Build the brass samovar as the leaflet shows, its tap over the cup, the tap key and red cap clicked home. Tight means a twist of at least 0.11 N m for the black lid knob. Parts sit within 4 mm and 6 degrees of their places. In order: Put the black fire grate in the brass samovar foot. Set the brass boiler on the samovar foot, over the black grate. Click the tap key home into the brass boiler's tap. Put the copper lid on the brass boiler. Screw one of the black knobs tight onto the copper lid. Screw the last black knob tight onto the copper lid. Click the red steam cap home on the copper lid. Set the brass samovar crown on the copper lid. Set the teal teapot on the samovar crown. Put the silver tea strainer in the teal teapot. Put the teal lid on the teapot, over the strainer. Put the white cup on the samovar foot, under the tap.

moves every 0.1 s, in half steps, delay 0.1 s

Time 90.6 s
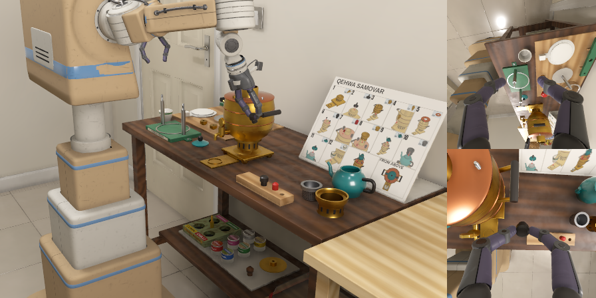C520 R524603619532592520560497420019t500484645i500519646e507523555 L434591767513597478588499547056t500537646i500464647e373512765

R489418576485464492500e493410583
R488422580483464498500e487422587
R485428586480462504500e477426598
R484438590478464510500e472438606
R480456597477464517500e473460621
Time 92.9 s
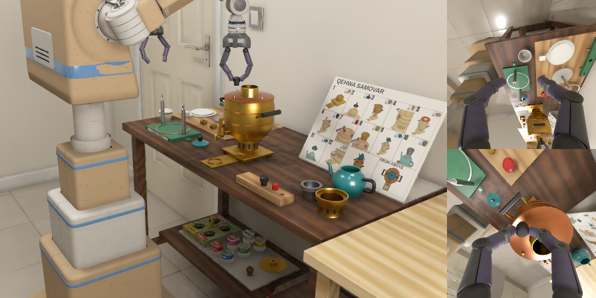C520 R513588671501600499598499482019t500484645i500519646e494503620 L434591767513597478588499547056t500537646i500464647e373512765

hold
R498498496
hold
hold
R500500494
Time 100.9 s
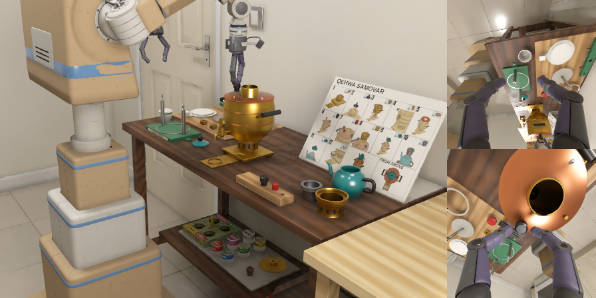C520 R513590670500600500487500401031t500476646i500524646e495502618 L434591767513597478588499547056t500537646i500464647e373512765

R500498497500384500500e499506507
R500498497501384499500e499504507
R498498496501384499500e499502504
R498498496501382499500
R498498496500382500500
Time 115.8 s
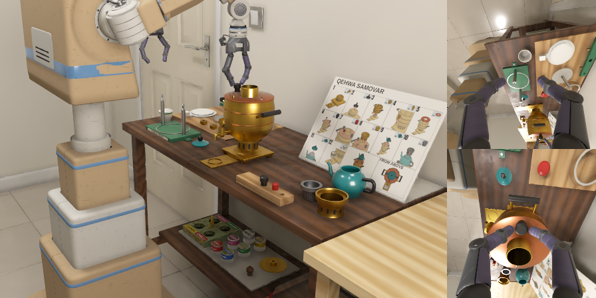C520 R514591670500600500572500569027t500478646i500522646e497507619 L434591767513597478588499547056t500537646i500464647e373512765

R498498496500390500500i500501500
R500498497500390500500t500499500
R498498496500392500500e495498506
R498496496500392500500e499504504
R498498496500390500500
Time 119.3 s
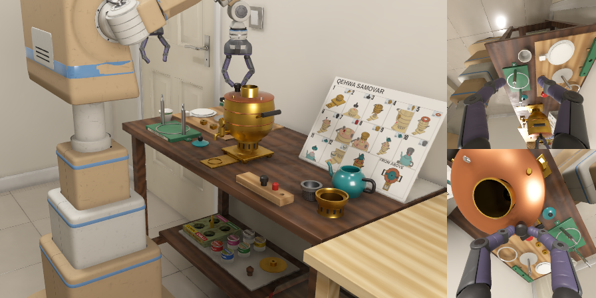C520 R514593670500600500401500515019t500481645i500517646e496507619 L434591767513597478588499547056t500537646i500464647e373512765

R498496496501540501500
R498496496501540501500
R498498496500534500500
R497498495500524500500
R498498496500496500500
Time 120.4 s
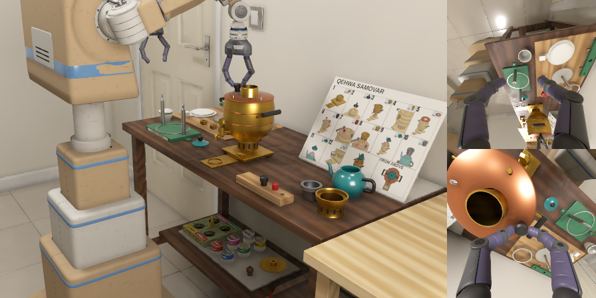C520 R514593670500600500408500540019t500481645i500517646e497508619 L434591767513597478588499547056t500537646i500464647e373512765

R500498494500526500500t500516494i500478491
R498498496500524500500i500478490
R497496495500516500500
hold
hold
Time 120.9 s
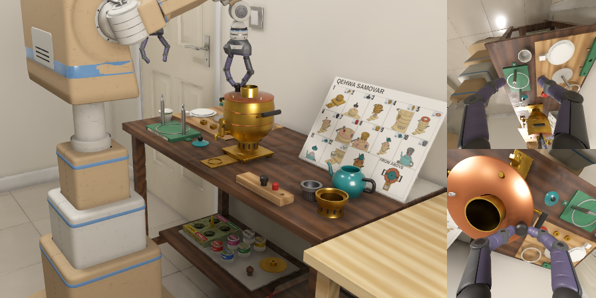C520 R514593670500600500417500555019t500482645i500517646e497509619 L434591767513597478588499547056t500537646i500464647e373512765

hold
hold
R498498496500516500500
R498498496500532500500e496498502
R498498496503540500500
R497496495500538500500
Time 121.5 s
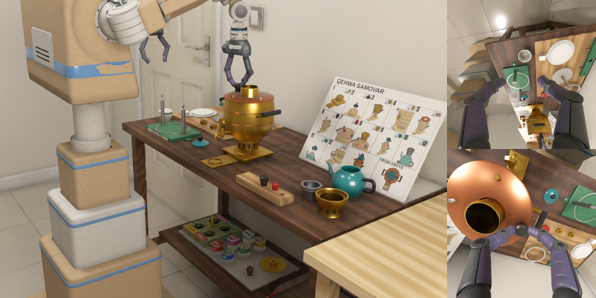C520 R514593670500600500425500567018t500482645i500517646e498509619 L434591767513597478588499547056t500537646i500464647e373512765

R498496496500526500500
R498498496500512500500
hold
hold
R497496495
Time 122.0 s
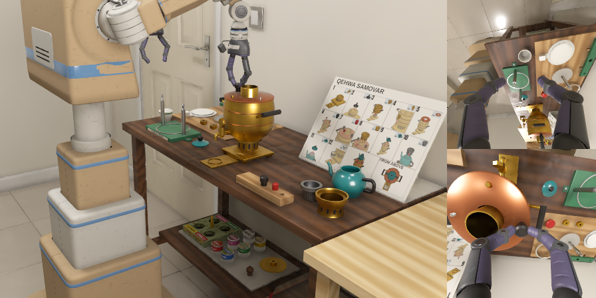C520 R514593670500600500436500577019t500482646i500518646e498510619 L434591767513597478588499547056t500537646i500464647e373512765

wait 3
Rt500508497i500488496
Rt500499500i500499500
Rt500498500i500502500
Rt500496500i500504500
hold
hold
Rt500498500i500502500
Ri500502500
hold
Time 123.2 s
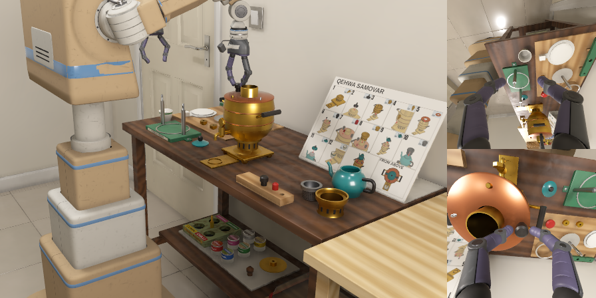C520 R514593670500600500437500577029t500477646i500522646e498509619 L434591767513597478588499547056t500537646i500464647e373512765

R498494496
R498490496i500501500
R498482496e490488505
R498474496e486478504
R498466496e485476505
R498462496e485478505
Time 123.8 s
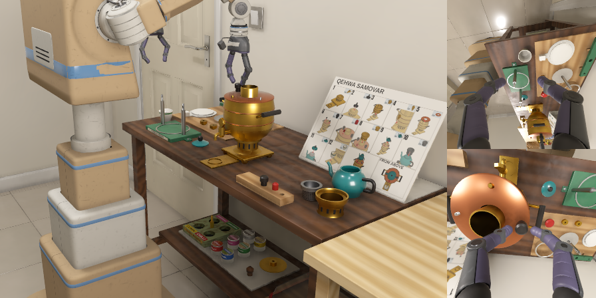C520 R514590670500600500437500577031t500476646i500524646e496507619 L434591767513597478588499547056t500537646i500464647e373512765

R498464496
R498472496
R498484496
hold
hold
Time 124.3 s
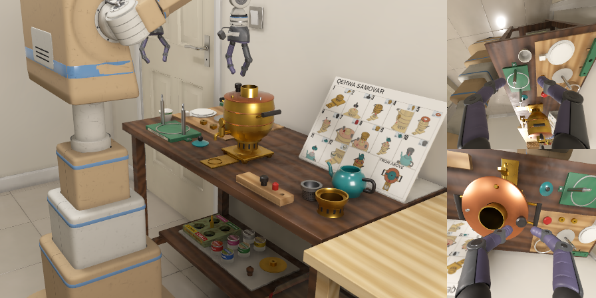C520 R514582670500600500437500577031t500476646i500524646e494502619 L434591767513597478588499547056t500537646i500464647e373512765

Rt500499500
hold
R502498489501496499500t500496500i500504500
R507498474504488493500
R516496455506476487500i500503500
R523496438507464480500
R528498423507452474500
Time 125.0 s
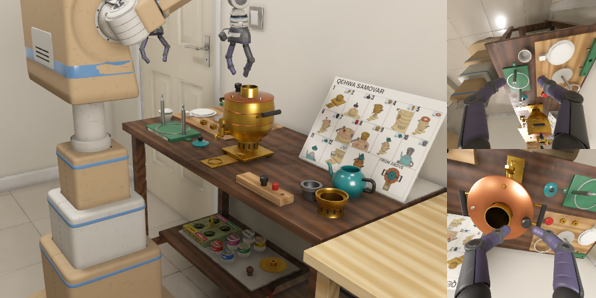C520 R517582664506600503428502569039t500472646i500527647e498499607 L434591767513597478588499547056t500537646i500464647e373512765

R532504413507442468500
R529514408502436467500
R527526404497430468500
R524538404490426469500e521532401
R522546407484424470500e524556404
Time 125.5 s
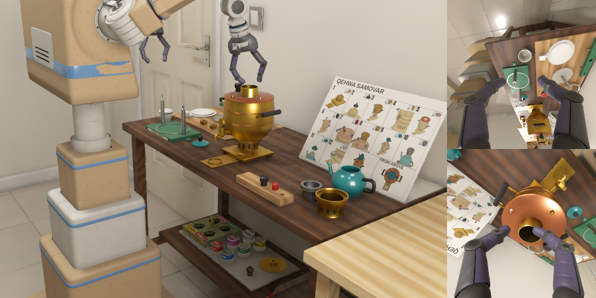C520 R524585644527595515406522527039t500472646i500528647e503498584 L434591767513597478588499547056t500537646i500464647e373512765

R520552408479424473500e519566407
R518556411475422477500e510574410
R515558411471422482500e501570412
R511558413468422488500e492570418
R508560413466422493500e486562429
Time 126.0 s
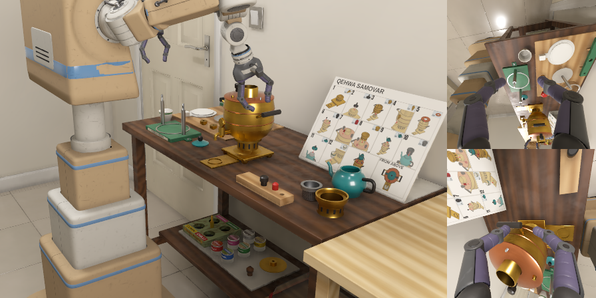C520 R530599621535592519418540458039t500472646i500528647e506515558 L434590767513597478588499547056t500537646i500464647e373512765

R508558416465422501500e484556440
R506556415466424508500
R504554415470428513500
R502552419471432517500
R500546428477438520500e501520499
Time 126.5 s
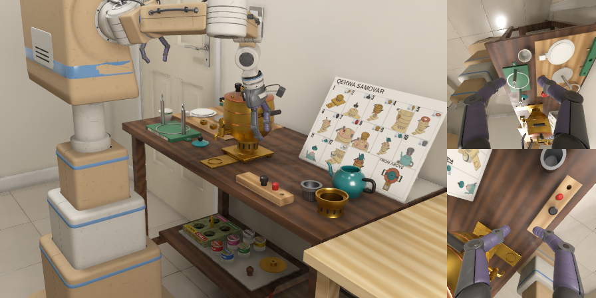C520 R531615599520597512466518408039t500472646i500528647e502528543 L434590767513597478588499547056t500537646i500464647e373512765

R501542436480446520500
R500538446484458518500
R499532462491470513500
R497528479496484507500
R497518492497494503500
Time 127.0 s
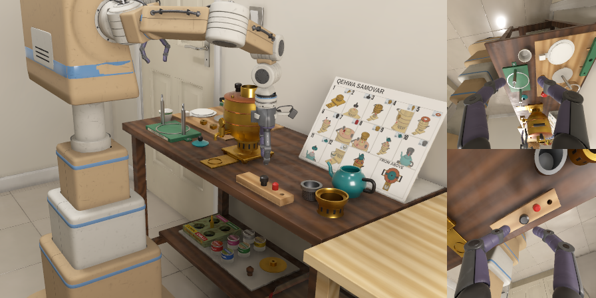C520 R531628583500600501508501400039t500472646i500528647e503532544 L434591767513597478588499547056t500537646i500464647e373512765

hold
hold
hold
R499496499
hold
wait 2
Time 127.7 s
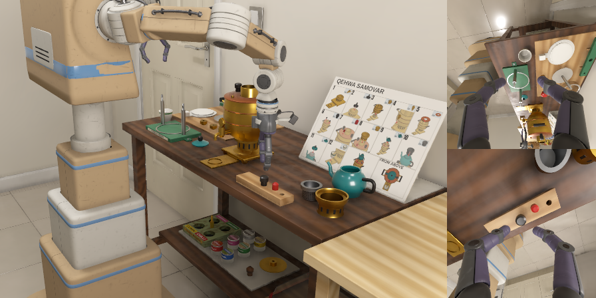C520 R531629582499600500509500400039t500472646i500528647e503532545 L434590767513597478588499547056t500537646i500464647e373512765

hold
hold
R497496503
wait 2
R497498500
hold
R497498500
R497508500
R499522501e505516510 Le507500498
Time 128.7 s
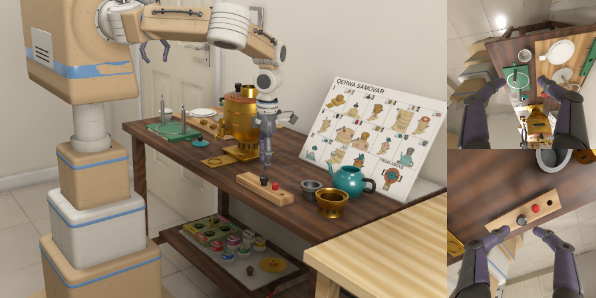C520 R531630583499600500509500400039t500472646i500528647e503533546 L434590767513597478588499547056t500537646i500464647e373512765

R499530501500500497500e505522510
R500532500
R499530499
R497526500
R497516500500500500500
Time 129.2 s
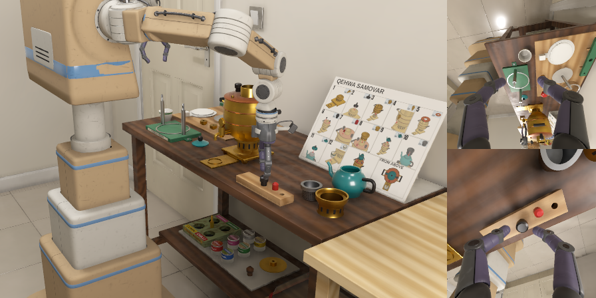C520 R531638583500600500509500400039t500472646i500528647e505537548 L434590767513597478588499547056t500537646i500464647e373512765

R497510500
hold
hold
hold
Rt500504500i500495500
hold
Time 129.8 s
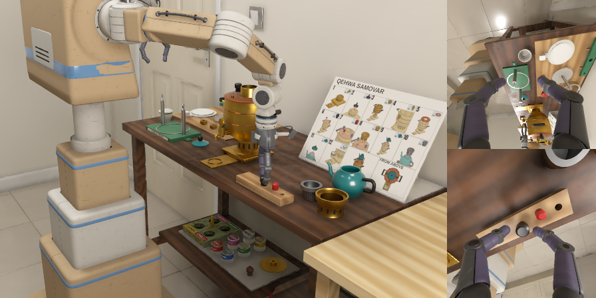C520 R531640583500600500509500400039t500472646i500527647e505538548 L434590767513597478588499547056t500537646i500464647e373512765

Rt500504500i500495500
Rt500504500i500495500
Rt500504500i500495500
Rt500504500i500495500
Rt500504500i500495500
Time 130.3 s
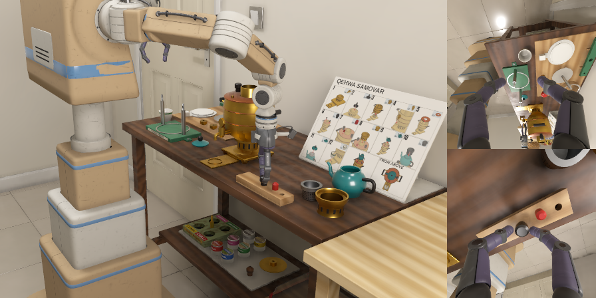C520 R531640583500600500509500400024t500479646i500520647e505538548 L434590767513597478588499547056t500537646i500464647e373512765

Rt500501500i500499500
Rt500505498i500492497
Rt500509496i500484493
Rt500512495i500481492
hold
Rt500512496i500482493
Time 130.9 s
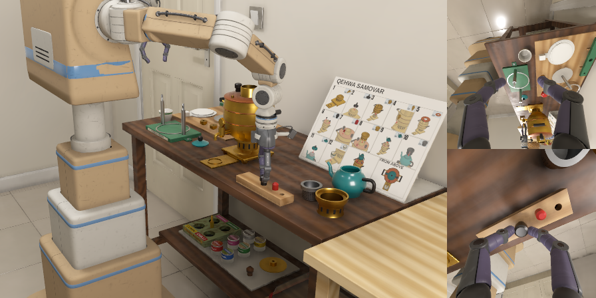C520 R531640583500600500509500400020t500481645i500517646e505538548 L434590767513597478588499547056t500537646i500464647e373512765

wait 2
R497482500
R499464504500498497500
R498444517505492486500
R498436533507482474500
R499428550508472464500
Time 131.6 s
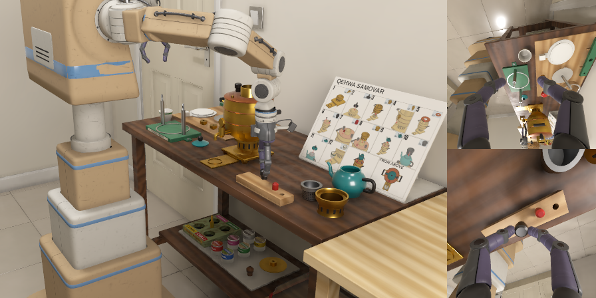C520 R532634585504600501511501401019t500481645i500517646e503536545 L434590767513597478588499547056t500537646i500464647e373512765

R501424565508466458500
R501422574503462460500
R502424579500460467500
R502426582493458478500e529460558
R502424582486458485500
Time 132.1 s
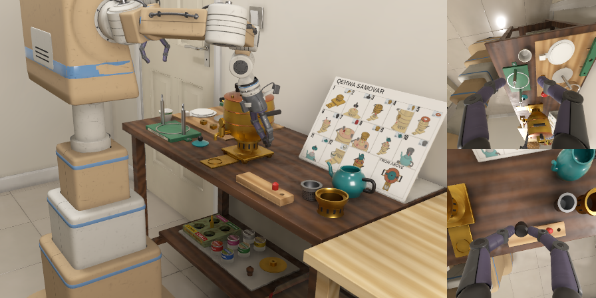C520 R533614604536593512544495410019t500481645i500517646e504529547 L434590767513597478588499547056t500537646i500464647e373512764

R502424582483458495500
R501424584481458507500e520430595
R501426584477460520500e512422604
R498428584478462528500e500420615
R492438578481466534500e490434617
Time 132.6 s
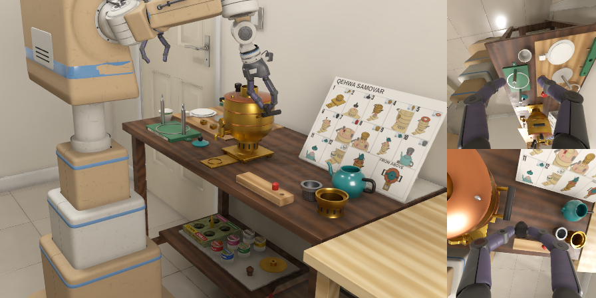C520 R534595625527596509574485434019t500481645i500517646e508511571 L434590767513597478588499547056t500537646i500464647e373512765

R491446573484470534500e481446620
R489466560489478528500e482472610
R490484550493484523500e483488594
R493504526496490513500e491500559
R496514507e497506527
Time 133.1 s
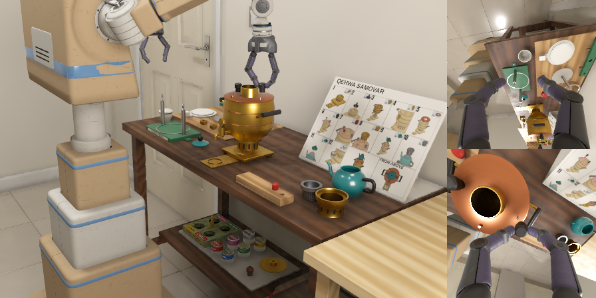C520 R532586642501600500588500453019t500481645i500517646e504503595 L434591767513597478588499547056t500537646i500464647e373512765

R497514497e502508510
hold
hold
hold
hold
hold
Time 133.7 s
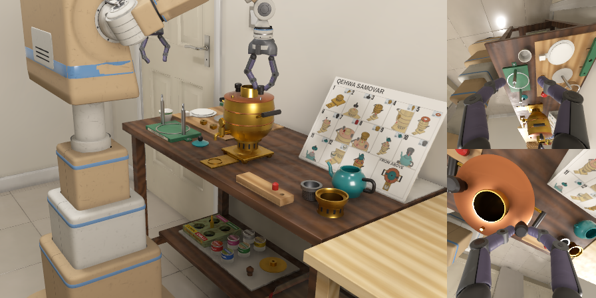C520 R532589642500600500589500454019t500481645i500517646e505504596 L434591767513597478588499547056t500537646i500464647e373512765

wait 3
R500498494
hold
hold
R497498497
hold
hold
R497500497499500501500
R499504499
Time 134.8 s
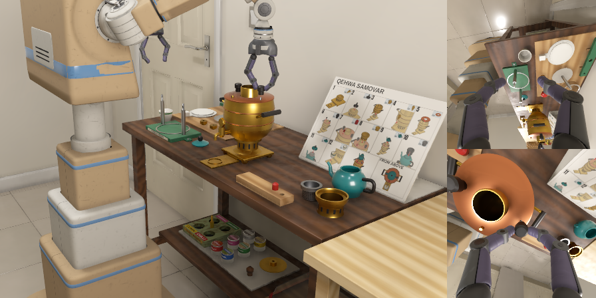C520 R532589642500600500589500454019t500481645i500517646e505504595 L434591767513597478588499547056t500537646i500464647e373512765

R497506500
R499506499
R497506497
R498508496
R497508497
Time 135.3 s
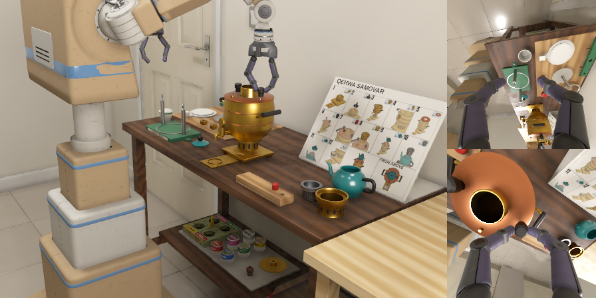C520 R532591642500600500589500454019t500481645i500517646e505505596 L434591767513597478588499547056t500537646i500464647e373512765

R497508497
R497506497
R498506496
hold
R497498497
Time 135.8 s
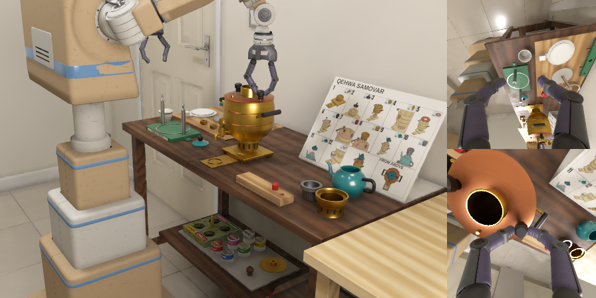C520 R532593642500600500589500454019t500481645i500517646e506506596 L434591767513597478588499547056t500537646i500464647e373512765

hold
hold
R498498496
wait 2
R498498496500546500500
R497498497500592500500
R497498497500612500500i500483494
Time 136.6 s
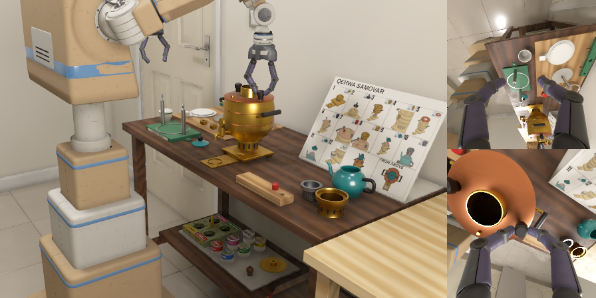C520 R532593642500600500583500445019t500481645i500517646e506506596 L434591767513597478588499547056t500537646i500464647e373512765

R497498497500612500500e503510505
R497498497500614500500
R497498497499612501500e499502510
R499500499499614501500
R499498499499614499500e498500509
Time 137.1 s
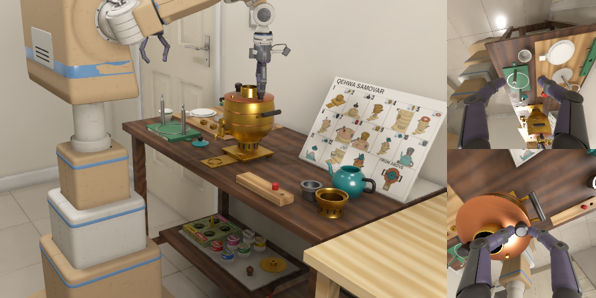C520 R532593642499600500487500401020t500481645i500517646e507509596 L434591767513597478588499547056t500537646i500464647e373512765

R497498497499614499500e496498507
R497498497500614500500e498500509
R499500499500614500500e499502507
R499500499500616500500
R499498499500614500500e499502510
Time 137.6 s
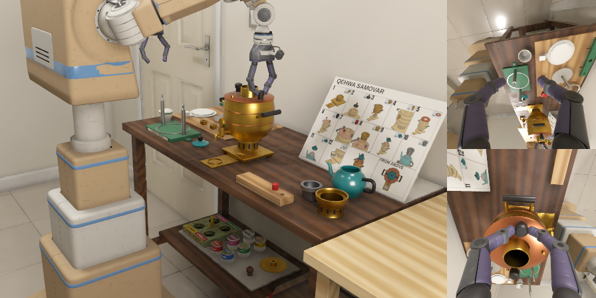C520 R532593642499600500409499459020t500482645i500518646e507509596 L434590767513597478588499547056t500537646i500464647e373512765

R499500499499614501500
R499498499499612501500e498500509
R498498496500612500500
R498500496499614499500e499500507
R498500496497614500500e496498510
